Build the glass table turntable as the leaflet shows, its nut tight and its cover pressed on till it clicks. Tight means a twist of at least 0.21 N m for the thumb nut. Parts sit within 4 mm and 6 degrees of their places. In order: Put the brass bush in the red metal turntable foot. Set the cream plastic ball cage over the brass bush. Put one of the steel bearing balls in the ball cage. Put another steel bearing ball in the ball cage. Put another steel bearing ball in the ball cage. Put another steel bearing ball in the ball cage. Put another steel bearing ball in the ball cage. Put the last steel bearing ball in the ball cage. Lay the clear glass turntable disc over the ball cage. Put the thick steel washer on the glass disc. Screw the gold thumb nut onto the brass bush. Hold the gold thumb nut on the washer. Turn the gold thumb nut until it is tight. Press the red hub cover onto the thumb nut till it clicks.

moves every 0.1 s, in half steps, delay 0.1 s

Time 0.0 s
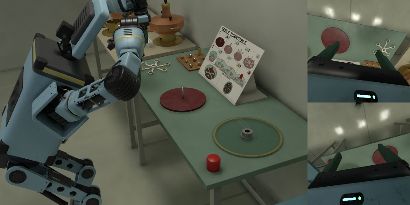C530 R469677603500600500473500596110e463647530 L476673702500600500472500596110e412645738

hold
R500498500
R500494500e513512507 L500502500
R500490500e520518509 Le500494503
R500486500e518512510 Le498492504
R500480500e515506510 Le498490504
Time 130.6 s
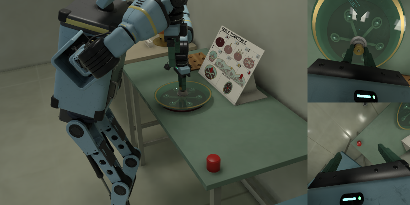C530 R510635547500600500519500598110e452612507 L522731670500600501488499599029e523641739

L501502499499608499500
L501502499499608499500e503484492
L501502499499608499500
L500502497499610499500
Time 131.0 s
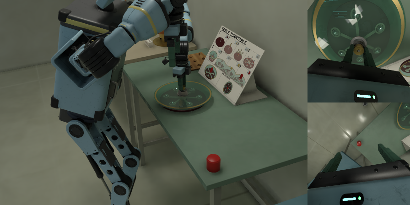C530 R510635547500600500519500598110e452613507 L522731670500600501565499576029e523637737

L500502497500608500500
L500502497500602500510e503484492
L500502497497562500509
L500502497499522501500
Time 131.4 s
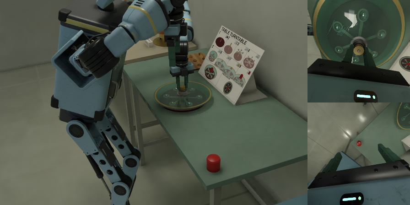C530 R510635547500600500519500598110e452612507 L522731670500600500598500519038e524635735

hold
hold
hold
L499500501500454500500
L499500501500408500500e498510507
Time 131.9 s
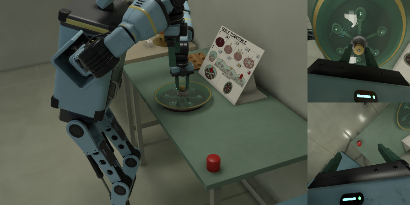C530 R510635547500600500519500598110e452612507 L522731670500600500598500521038e524635736

L500500500500392500500
L501498499500392500500
L500500500500392500500
L500500500500392500500e497512506
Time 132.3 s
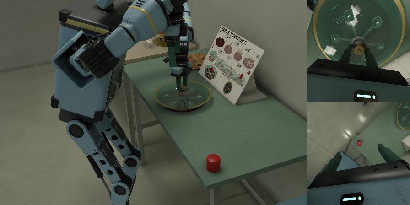C530 R510635547500600500519500598110e452613507 L522731670500600500552500585038e523639738

L501500501500392500500
L500500500500392500500
L499502501500392500500e497516508
L500500500500392500500
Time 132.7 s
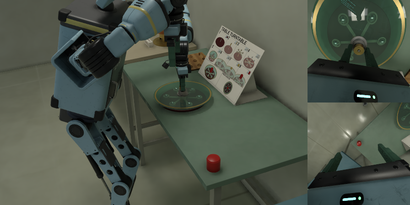C530 R510635547500600500519500598110e452612507 L522731670500600500473500596038e522642739

L501500499499392501500e497512506
L500500500500392500500
L500500500500390500500
L500500500500392500500
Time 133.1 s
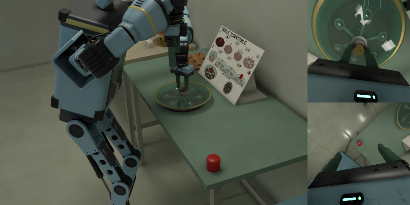C530 R510635547500600500519500598110e452612507 L522731670500600501411500545038e522645741

L500500500500392500500e497512506
L500500500500392500500
L500500500500392500500
L501500501500392500500e496514507
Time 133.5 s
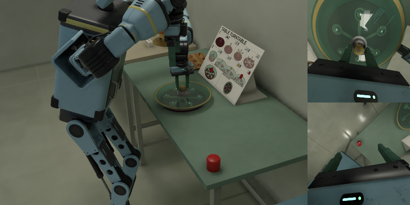C530 R510635547500600500519500598110e452612507 L522731670500600501406500466038e521649742

L500500500500392500500
L500500500500392500500
L500500500500392500500e496514504
L500500500500390500500
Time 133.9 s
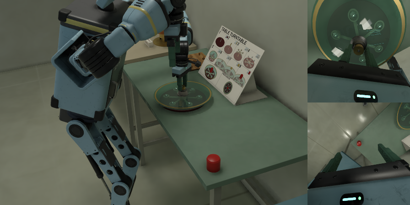C530 R510635547500600500519500598110e452612507 L522731670500600500461500408038e520652744

L500502500500392500500
L500502500500392500500e496514504
L500500500500392500500
L501498499500392500500
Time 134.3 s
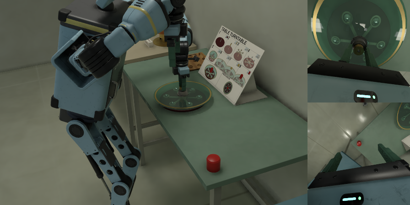C530 R510635547500600500519500598110e452612507 L522731670500600500541500409038e519656745

L500500500500392500500e496514504
L500500500500400500500
L500500500500438500500
L500500500500478500500
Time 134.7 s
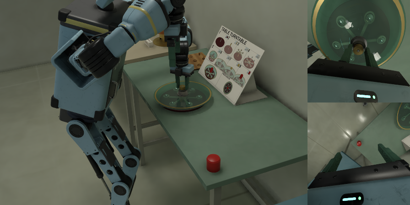C530 R510635547500600500519500598110e452612507 L522731670500600500592500462038e518659745

L500500500
L500500500500500500462
hold
hold
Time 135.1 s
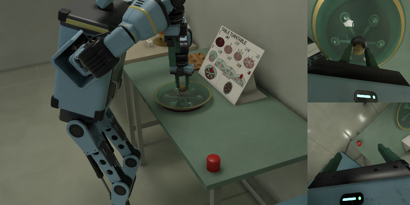C530 R510635547500600500519500598110e452612507 L522731670500600501594501466030e518659745

hold
hold
hold
L501500499499546499500
L501500499499592499500e507482496
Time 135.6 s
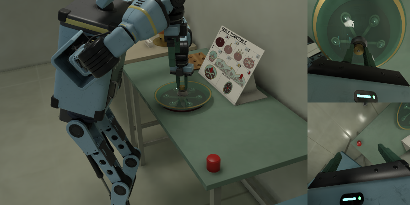C530 R510635547500600500519500598110e452612507 L522731670500600500588501453029e518659745

L501500499500608500500
L501500499500608500500
L501500499499608499500e504482496
L501500499499608499500
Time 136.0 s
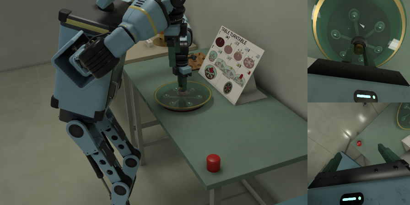C530 R510635547500600500519500598110e452613507 L522731670500600500527501404029e519655744

L501500499500610500500
L501500499499610499500e504482496
L501500499499608499500
L500502500500608500500
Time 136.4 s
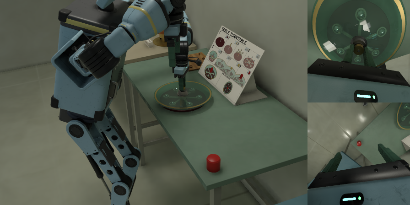C530 R510635547500600500519500598110e452613507 L522731670500600500447500415029e520651743

L500502500500608500500e503484494
L500502500499608499500
L500502500500608500500
L500502500500608500500e506482492
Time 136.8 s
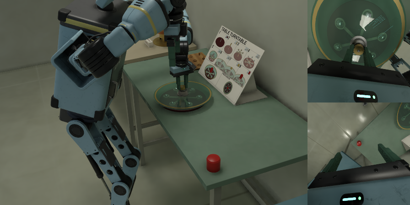C530 R510635547500600500519500598110e452612507 L522731670500600500402500481029e521648742

L500502500500608500500
L500502500500610500500
L500502500499610499500e504484493
L501502499499608499500
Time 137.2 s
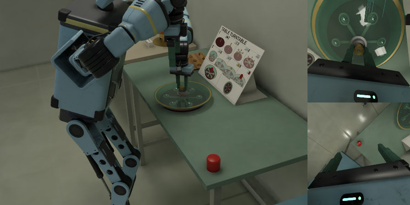C530 R510635547500600500519500598110e452612507 L522731670500600500419500559029e522644740

L501502499500608500500
L501502499499610499500e503484492
L501502499499608499500
L501502499499608499500
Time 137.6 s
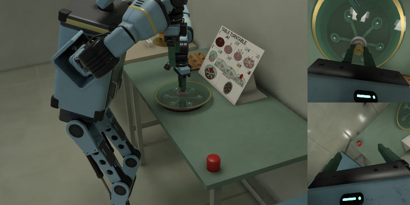C530 R510635547500600500519500598110e452613507 L522731670500600500488499599029e523640739

L501502499499608499500
L501502499499608499500e503482489
L501502499499610499500
L501502499500608500500
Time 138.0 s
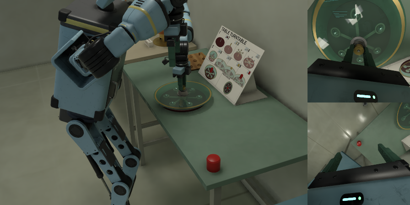C530 R510635547500600500519500598110e452612507 L522731670500600500565500576029e523637737

L500502497500608500500
L500502497499602499510e503484489
L500502497499564499509
L500502497500522500500
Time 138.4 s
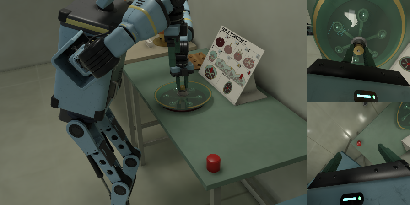C530 R510635547500600500519500598110e452613507 L522731670500600500598500518029e524634735

hold
hold
hold
hold
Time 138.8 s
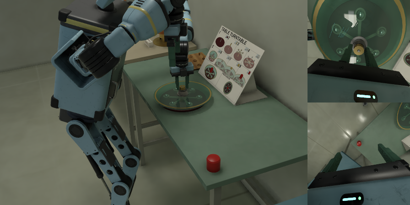C530 R510635547500600500519500598110e452613507 L522731670500600500599500517038e524634735

hold
hold
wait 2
L500500500500454500500
L500500500500408500500
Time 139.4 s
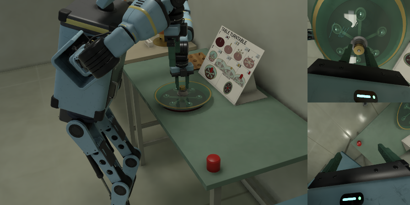C530 R510635547500600500519500598110e452612507 L522731670500600500598500521038e524635735

L499500501500392500500
L500500500500392500500e497512508
L500500500500392500500
L500500500500392500500
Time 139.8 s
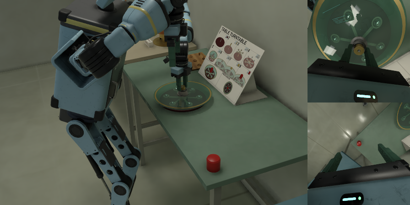C530 R510635547500600500519500598110e452612507 L522731670500600500552499585038e523638737

L500502503499392501500e497514508
L501500501499392501500
L500500500500392500500
L501500499500392500500
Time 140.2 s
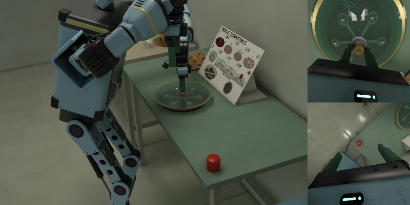C530 R510635547500600500519500598110e452612507 L522731670500600500473500596038e522642739

L500500500500392500500e497514506
L500500500500392500500
L500500500500392500500
L500500500500392500500e497514506
